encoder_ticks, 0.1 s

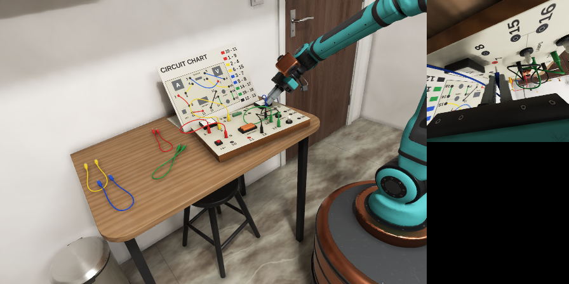R joints -21 -10 131 60 59 -108, 451 331 841, -8 77 -64, -99 -10 0, 9. Base. Camera -513 671 1298, 85 -8 -52, -18 -97 -15
1805,1939,3541,2729,2724,821,9,0,0,2048

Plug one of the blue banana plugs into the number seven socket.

1805,1943,3546,2733,2720,813,0,0,0,2048
